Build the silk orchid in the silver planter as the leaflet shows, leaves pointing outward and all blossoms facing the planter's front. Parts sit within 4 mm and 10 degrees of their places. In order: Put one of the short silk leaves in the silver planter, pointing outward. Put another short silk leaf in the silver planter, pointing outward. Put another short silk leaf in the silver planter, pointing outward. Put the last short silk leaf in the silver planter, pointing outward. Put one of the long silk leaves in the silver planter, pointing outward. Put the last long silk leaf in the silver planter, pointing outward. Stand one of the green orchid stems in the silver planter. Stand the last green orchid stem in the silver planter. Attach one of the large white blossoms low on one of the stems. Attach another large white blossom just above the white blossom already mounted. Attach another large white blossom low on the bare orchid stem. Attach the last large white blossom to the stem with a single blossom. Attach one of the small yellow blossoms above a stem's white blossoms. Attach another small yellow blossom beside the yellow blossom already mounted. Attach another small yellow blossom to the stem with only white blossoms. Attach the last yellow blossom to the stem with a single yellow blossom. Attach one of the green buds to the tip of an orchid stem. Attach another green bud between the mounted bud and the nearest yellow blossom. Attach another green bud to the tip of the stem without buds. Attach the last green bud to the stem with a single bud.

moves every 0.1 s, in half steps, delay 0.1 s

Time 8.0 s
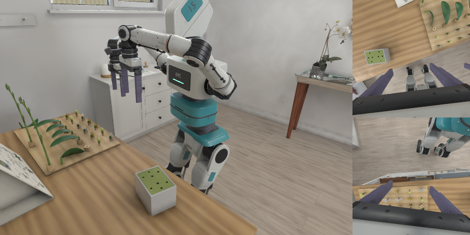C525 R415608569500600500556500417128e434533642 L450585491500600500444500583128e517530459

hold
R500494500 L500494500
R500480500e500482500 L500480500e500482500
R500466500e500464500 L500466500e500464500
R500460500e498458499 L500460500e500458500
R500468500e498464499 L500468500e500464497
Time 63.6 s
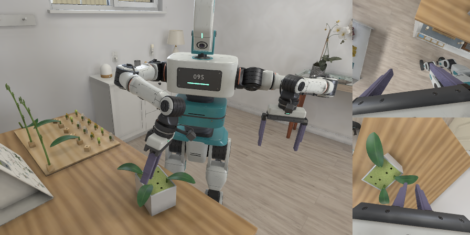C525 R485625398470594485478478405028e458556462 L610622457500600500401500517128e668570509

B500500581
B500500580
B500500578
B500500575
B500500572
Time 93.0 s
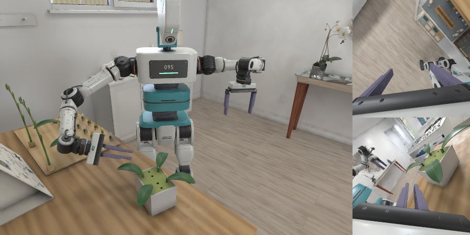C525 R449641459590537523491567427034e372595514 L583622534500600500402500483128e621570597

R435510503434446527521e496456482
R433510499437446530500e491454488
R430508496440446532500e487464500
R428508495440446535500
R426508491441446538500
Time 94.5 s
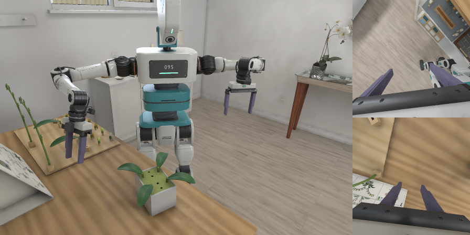C525 R390643451486595474588500453066e356575530 L583622534500600500402500483128e621570597

R496500499
R500500500500500500500
hold
B497500496
B486500484
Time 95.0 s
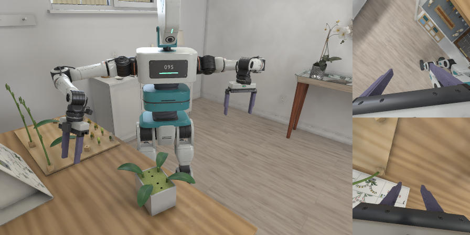C525 R388643451485595473588500452066e355575531 L583622533500600500401500483128e621570597

B472501466
R496498505 L498498503 B459502451
R495498506 L498498503 B451502442
B450502440
B454503444
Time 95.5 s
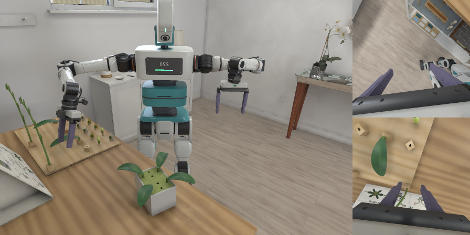C525 R362643493481595476578500437066e345575577 L569622538500600500400500501128e618569593

B464502456
B478501473
R502500494 B492500490
R503502492 L501502496
hold
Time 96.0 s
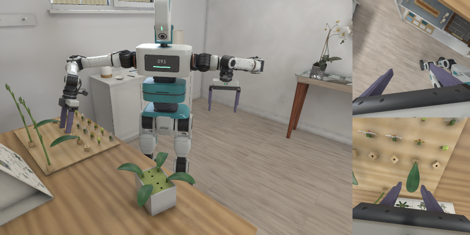C525 R354643514479595478572500430066e344575600 L563622541500600500401500510128e617569592

hold
hold
hold
hold
R496518495
R490536490
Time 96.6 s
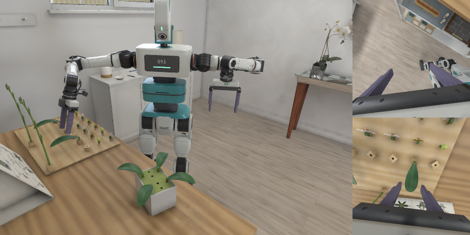C525 R354644514479595478572500430066e344575599 L564622541500600500401500510128e617570592

R485552486
R485558486
R489548489
R493532492
R497516498
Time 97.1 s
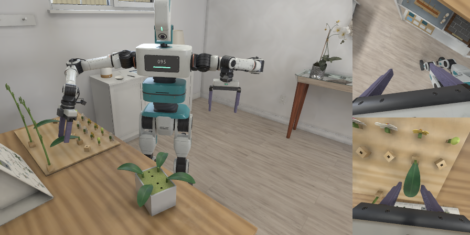C525 R350657510479595479572500430066e345579596 L564622541500600500401500510128e617570592

hold
hold
R500500500500500500460
R500500500500500500460
R500500500500500500460
hold
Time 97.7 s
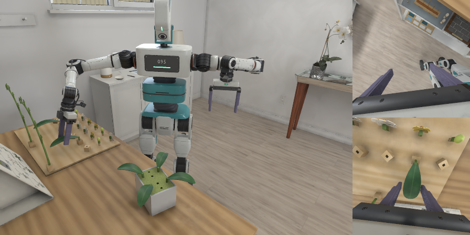C525 R350658510479595478572500430066e345579596 L564622541500600500401500510128e617570592

hold
R500500500500500500460
R500500500500500500490
R500500500500500500490
R500500500500500500490
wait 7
R501500498
hold
hold
hold
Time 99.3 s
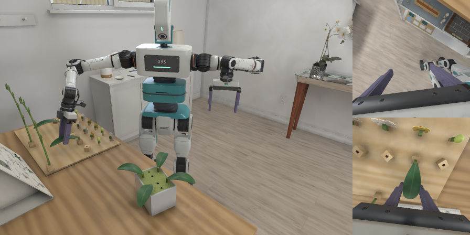C525 R350658510479595478572500430052e345579596 L564622541500600500401500510128e617570592

R500480497500500500507
R500460497
R501446498
R508440496499496502500
R525438487499486502500
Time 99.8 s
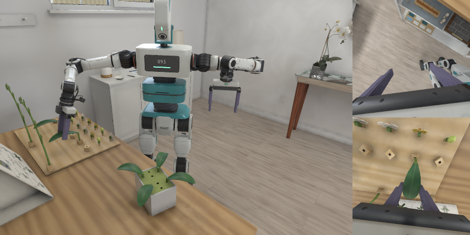C525 R351647510479595478573500431052e344577597 L564622541500600500401500510128e617570592

R546440473500476500500
R566446463500468500500
R581452457500466500500
R588456454500466500500
R588458452499468502500
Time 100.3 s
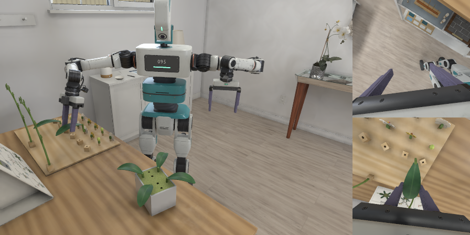C525 R370633500485595472589500454052e347576586 L564622541500600500401500510128e617569592

R583462455497472500500e523494444
R575466459498476499500e524488446
R557474468500484500500e523492454
R539484479
R520492490498498499500
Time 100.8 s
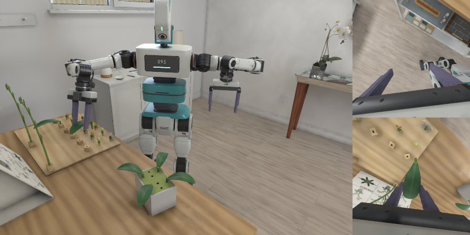C525 R388625490490595469596501471052e354575573 L564622541500600500401500510128e617569592

R507498498
hold
hold
B501500501
B504500508
B511500520
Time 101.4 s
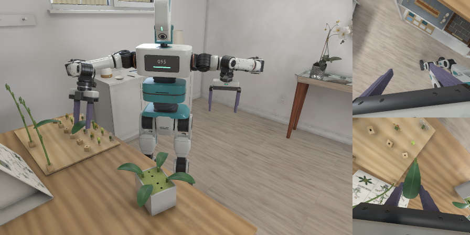C525 R389624489491595469596500472052e354575571 L564622541500600500400500510128e617570592

B518501535
R501502496 L501502498 B525501548
R502500497 B530501558
L502500501 B534502565
R501500498 B536503570
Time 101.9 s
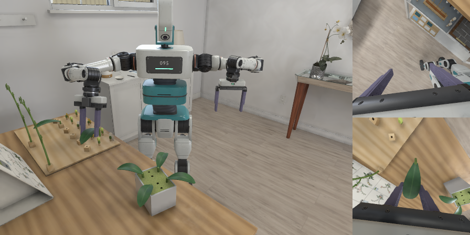C525 R412624463496595468599500489052e366575534 L575622544500600500400500493128e620570605

R504500498 B536503572
B536502571
B534502566
L500500500 B530502558
B524501548
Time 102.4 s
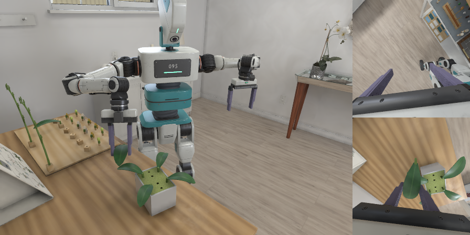C525 R456625431505595468599500515052e392575488 L593622551500600500406500467128e619570622

R498498503 B518501536
L497498500 B511500522
hold
R496500499 L498500499
hold
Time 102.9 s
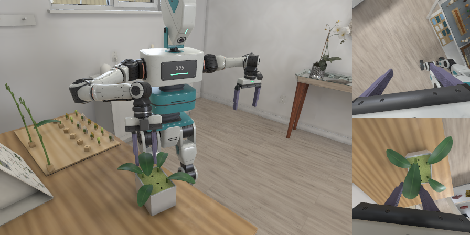C525 R473625423508595469597500524052e401575477 L598622555500600500409500458128e618570626

hold
R502500501
hold
hold
hold
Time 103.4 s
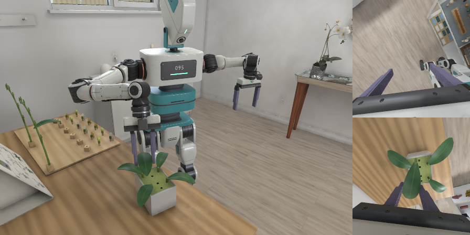C525 R472624423508595468597500524052e401575477 L598622555500600500409500459128e618570626

R514502485500498500500
R533506467500494500500
R553510450500486500500
R569510440497478500500
R578512431496474499500
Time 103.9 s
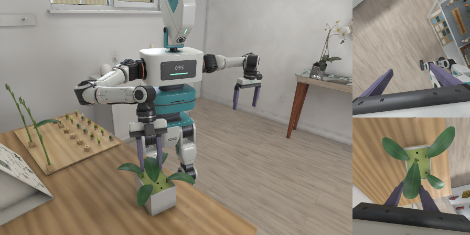C525 R483626413511595470594500534052e413576472 L598622555500600500409500459128e618570626

R580516433497472498500
R566522444497472498500
R549526459496478499500
R527524478497486500500
R512518491
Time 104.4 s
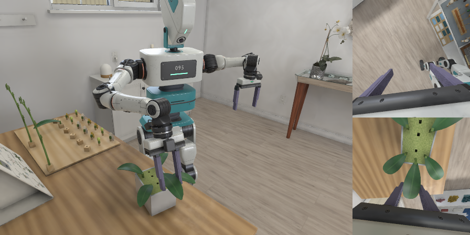C525 R499632400517594472585500553052e430577468 L598622555500600500409500459128e618570626

R502510497
R498504499498500499500
hold
R500498500
hold
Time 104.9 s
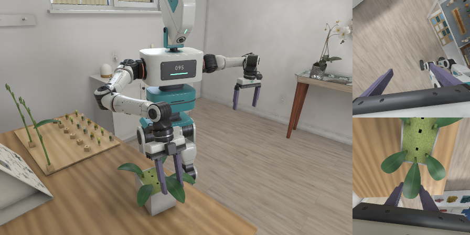C525 R499633400518594471584500554052e430578468 L598622555500600500409500459128e618570626

hold
hold
R499498502
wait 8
R500502500
R501506498
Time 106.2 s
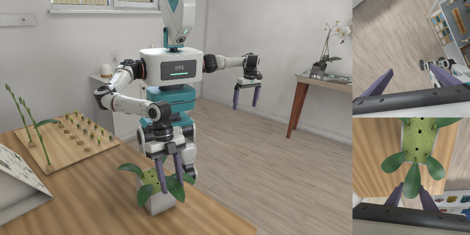C525 R499633400518594471584500554052e430578468 L598622555500600500409500459128e618570626

R501508498
R500508500
R500508500
R498510499
R500512500502498501500
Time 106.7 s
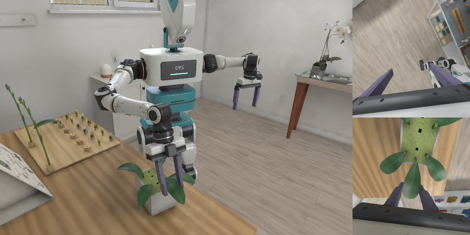C525 R499635400518594471584500554052e430579468 L598622555500600500409500459128e618570626

R500510500
R500508500500500500500
R499508502
R499510502
R500512500
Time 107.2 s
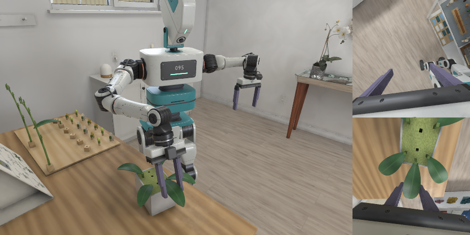C525 R499638400518594472584500554052e430580468 L598622555500600500409500459128e618570626

R500512500
R500512500
R500512500
R500512500
R500510500
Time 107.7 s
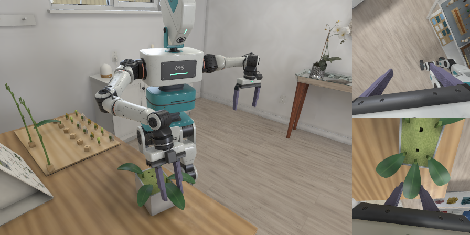C525 R499641400518594472584500554052e430581469 L598622555500600500409500459128e618570626

R500506500
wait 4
R500502500
hold
hold
R499502502500500500510
hold
hold
hold
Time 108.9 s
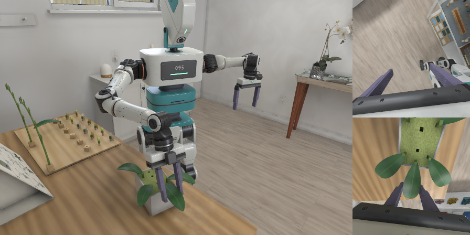C525 R499642400518594472584500554058e430581469 L598622555500600500409500459128e618570626

R500502500
hold
R499490502
R494472508
R487458513500502500500
R479452514500504500500
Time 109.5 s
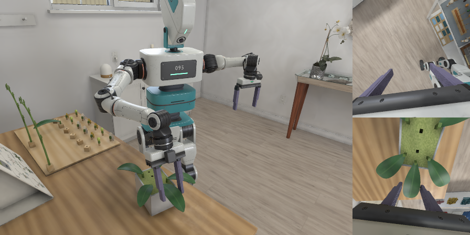C525 R498639401518594472584500554062e427580469 L598622555500600500409500459128e618570626

R459458511500508500504
R430472509502514501500
R410486506503516500500
R406492504503516500500
R418498502502514501500
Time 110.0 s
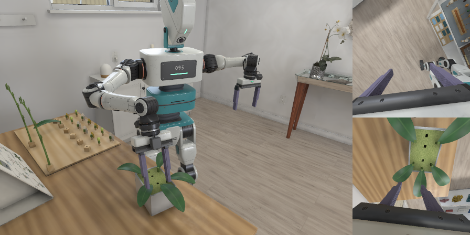C525 R481630404515594470590500544066e412577472 L598622555500600500409500459128e618570626

R440500502
R464500500
R486500499500502500500
R497500500
hold
